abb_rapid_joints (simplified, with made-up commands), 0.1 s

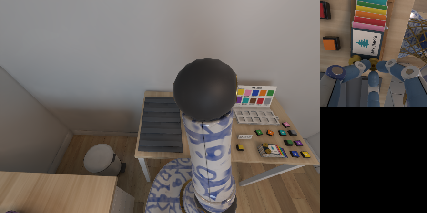R joints -52 22 -69 144 39 34 154, 322 -53 88, 0 0 -100, -92 40 0, 11, tips 0 -14 147, 11 8 146, -11 6 146. Torso joints 544. Base. Camera 16 153 742, 62 1 -78, 2 -100 0
MoveAbsJ [-52.2,21.9,-69.5,144.2,38.6,33.9,153.9], v10, fine, tool0;
g_MoveTo 11.0;
Set_thumb [0.0,-14.1,147.4];
Set_index [10.5,8.1,145.8];
Set_middle [-11.3,6.5,146.3];
Set_torso [544.0];
Set_base [0.0,0.0,0.0];

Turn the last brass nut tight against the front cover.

MoveAbsJ [-52.4,19.4,-69.2,143.9,34.0,33.6,147.6], v100, fine, tool0;
g_MoveTo 10.8;
Set_thumb [0.0,-13.6,147.4];
Set_index [11.1,7.6,146.9];
Set_middle [-10.9,6.5,146.8];
Set_base [0.1,0.0,0.0];
